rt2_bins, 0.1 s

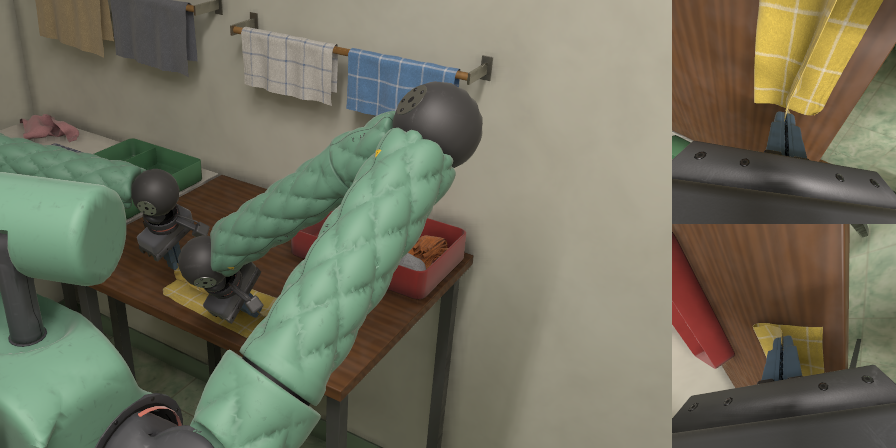R 572 92 43, 58 1 -81, -81 -1 -58, 2. L 592 317 60, 30 17 -94, -95 3 -30, 2. Camera -357 -710 903, 73 48 -48, 56 -83 2

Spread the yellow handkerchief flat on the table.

0 126 128 127 128 126 126 248 125 128 125 128 126 127 248
